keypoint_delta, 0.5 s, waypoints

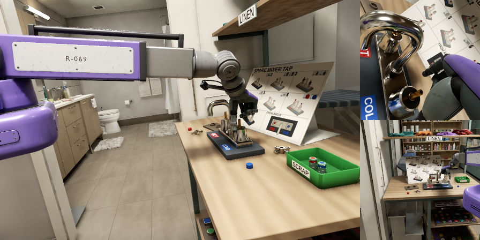R 186 204 724, 1 100 0, 61 -1 79, 62, tips 15 -8 122, 15 101 119, 7 36 86, -8 31 78, -18 32 70. Base. Camera 304, -3 22 97, 99 13 0

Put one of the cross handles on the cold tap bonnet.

R591523453521500518478500483t500520500i500483504m500500500r500500499l500500501 B500500500
